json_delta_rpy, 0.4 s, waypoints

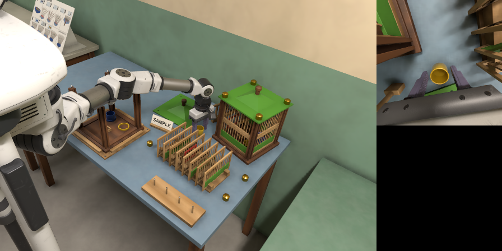R 903 -33 24, 0 0 -100, -98 18 0, 55. Base. Camera 13 -609 889, 63 46 -63, 63 -78 7

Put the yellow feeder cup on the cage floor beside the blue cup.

{"arm": {"position": {"x": 0.0, "y": 0.1, "z": 7.1}, "grip": 0.30}, "base": {"forward": -0.1, "left": 0.3, "turn_left": 0.0}}
